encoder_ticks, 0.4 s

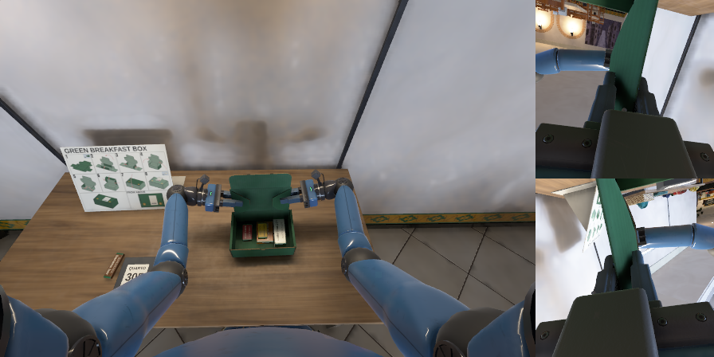R joints 7 25 57 76 -98 81, 558 -60 182, -6 98 -21, -100 -5 2, 18. L joints 13 20 64 77 -99 83, 549 104 182, 4 -98 -21, 100 5 -3, 23. Torso joints 761. Base. Camera 105 0 880, 62 0 -79, 0 -100 0
2130,2331,2695,2918,928,2969,18,2196,2278,2775,2921,920,2998,23,761,0,0,2048

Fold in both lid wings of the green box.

2120,2355,2654,2917,942,2955,0,2185,2298,2743,2921,934,2988,0,761,0,0,2048
